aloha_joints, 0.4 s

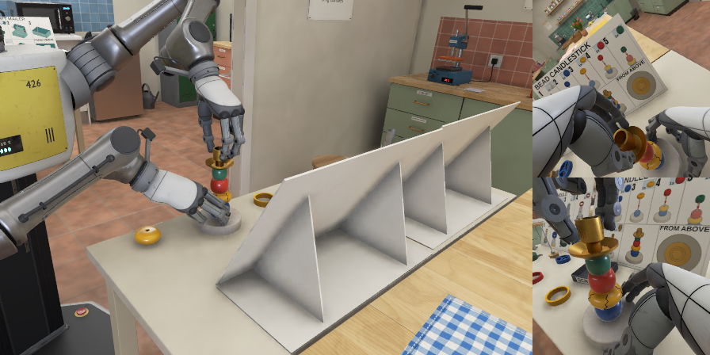R joints 62 31 -52 112 -143 69 -82, 558 128 42, 2 65 -76, 100 0 3, 78, tips 11 4 134, 26 98 136, 6 98 135, -11 43 72. L joints 131 69 -124 135 69 -46 86, 572 154 179, 0 2 -100, -97 22 0, 34, tips 14 -25 134, 26 -76 136, 6 -76 135, -11 -43 71. Torso joints 637. Base. Camera 1055 -493 473, -45 80 -40, 86 51 5
[2.284, 1.210, -2.158, 2.349, 1.196, -0.807, 1.499, 0.33, 0.014, -0.025, 0.134, 0.026, -0.076, 0.136, 0.006, -0.076, 0.135, -0.011, -0.043, 0.071, 1.081, 0.536, -0.911, 1.956, -2.500, 1.210, -1.433, 0.75, 0.011, 0.004, 0.134, 0.026, 0.098, 0.136, 0.006, 0.098, 0.135, -0.011, 0.043, 0.072, 0.637, 0.000, 0.000, 0.000]

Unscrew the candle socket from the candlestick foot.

[2.178, 1.293, -2.013, 2.199, 1.814, -0.559, 0.306, 0.33, 0.014, -0.026, 0.134, 0.026, -0.075, 0.136, 0.006, -0.076, 0.135, -0.011, -0.043, 0.071, 1.078, 0.530, -0.916, 1.936, -2.478, 1.208, -1.438, 0.75, 0.011, 0.004, 0.134, 0.025, 0.098, 0.136, 0.002, 0.097, 0.136, -0.010, 0.043, 0.071, 0.636, 0.000, 0.000, 0.000]
